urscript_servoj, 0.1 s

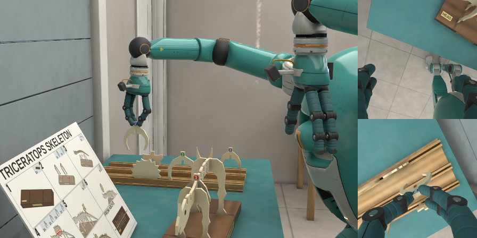R joints 105 89 -74 83 -81 89 -112, 553 -439 198, 6 -2 -100, 66 -75 6, 10, tips 0 -13 146, 12 9 148, -12 19 147. L joints 106 107 -45 134 -54 102 -30, 312 297 299, -1 -1 -100, 0 -100 1, 126, tips 0 75 145, 12 -74 147, -12 -74 147. Torso joints 392. Base. Camera 689 1082 485, -18 -97 -18, -98 18 0
servoj([1.8411, 1.5496, -1.2910, 1.4569, -1.4191, 1.5562, -1.9534]) # right
rq_move(234) # right
set_thumb([0.000, -0.013, 0.146]) # right
set_index([0.012, 0.009, 0.148]) # right
set_middle([-0.012, 0.019, 0.147]) # right
servoj([1.8524, 1.8715, -0.7935, 2.3339, -0.9415, 1.7758, -0.5228]) # left
rq_move(0) # left
set_thumb([0.000, 0.075, 0.145]) # left
set_index([0.012, -0.074, 0.147]) # left
set_middle([-0.012, -0.074, 0.147]) # left
set_torso([0.392])
set_base([0.000, 0.000, 0.0000])

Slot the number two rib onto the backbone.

servoj([1.8735, 1.5286, -1.2624, 1.5961, -1.4176, 1.5909, -1.7752]) # right
rq_move(255) # right
set_thumb([0.000, -0.003, 0.142]) # right
set_index([0.012, -0.007, 0.140]) # right
set_base([0.000, 0.000, -0.0001])
